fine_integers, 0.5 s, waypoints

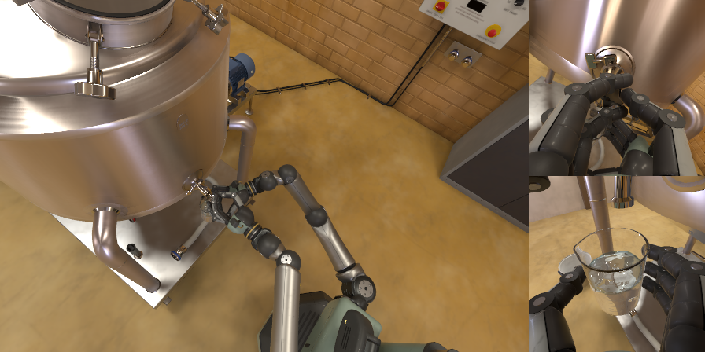R 721 -68 556, 46 86 -24, 88 -48 -1, 66, tips 0 -45 145, 23 38 147, 0 39 147, -23 37 147. L 692 -66 679, 100 -8 2, -8 -89 44, 25, tips 0 14 143, 23 8 139, 0 -30 147, -23 9 140. Camera 427 227 1527, 20 -47 -86, -80 -58 14
72137,-6835,55573,-17810,-10507,-13902,6649,0,-4537,14461,2303,3794,14667,0,3882,14661,-2303,3725,14663,69169,-6638,67878,19389,3670,19331,2549,0,1358,14346,2303,838,13926,0,-2961,14743,-2303,876,13952

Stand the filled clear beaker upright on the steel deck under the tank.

72164,-6832,55617,-17816,-10495,-13904,5154,0,-2773,14273,2303,2737,14560,0,2819,14557,-2303,2772,14556,69182,-6524,67874,19407,3669,19331,991,0,-1277,12911,2303,931,13921,0,-338,13939,-2303,928,13933
